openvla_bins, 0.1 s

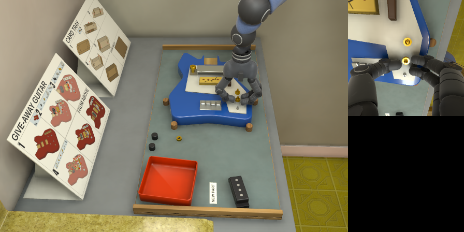R 225 -52 1314, 5 74 67, 99 3 -11, 17, tips 0 -21 159, 15 20 160, -15 18 160. Base. Camera 911, -5 -74 -67

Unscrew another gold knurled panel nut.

127 128 128 130 156 153 29 128 128 128 128 128 128 128 128 128 128 128 128
